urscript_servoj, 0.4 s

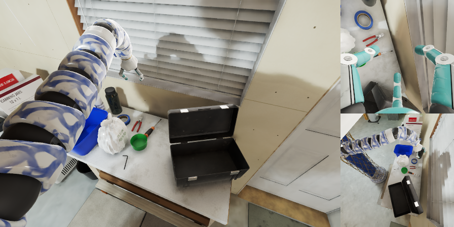R joints 18 31 -19 3 1 -26 62, 1043 -18 436, 43 15 -89, 68 -70 21, 80, tips 0 -48 147, 42 24 147, -42 24 147. Torso joints 852. Camera 396 -501 864, 68 27 -69, 37 -93 0
servoj([0.3196, 0.5391, -0.3266, 0.0519, 0.0258, -0.4473, 1.0890])
rq_move(111)
set_thumb([0.000, -0.048, 0.147])
set_index([0.042, 0.024, 0.147])
set_middle([-0.042, 0.024, 0.147])
set_torso([0.852])

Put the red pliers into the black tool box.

servoj([0.1796, 0.5567, -0.2611, 0.0330, 0.0550, -0.4432, 1.0264])
rq_move(110)
set_middle([-0.042, 0.025, 0.147])
set_torso([0.849])
